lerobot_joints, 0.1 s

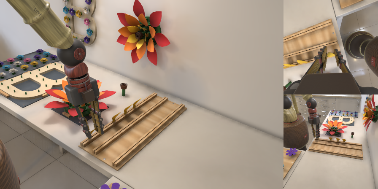R joints 10 -15 53 108 -17 27 98, 441 -107 66, 12 -16 -98, -99 4 -13, 26. Torso joints 217. Base. Camera 53 -737 647, 59 62 -51, 74 -66 6
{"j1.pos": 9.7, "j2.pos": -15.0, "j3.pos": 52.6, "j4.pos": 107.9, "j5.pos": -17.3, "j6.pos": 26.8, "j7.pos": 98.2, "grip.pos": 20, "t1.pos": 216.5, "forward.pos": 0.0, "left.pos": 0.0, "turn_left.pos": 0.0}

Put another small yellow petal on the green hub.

{"j1.pos": 9.5, "j2.pos": -15.4, "j3.pos": 52.1, "j4.pos": 108.2, "j5.pos": -17.0, "j6.pos": 27.4, "j7.pos": 97.6, "grip.pos": 19, "t1.pos": 216.5, "forward.pos": 0.2, "left.pos": 0.1, "turn_left.pos": 0.0}
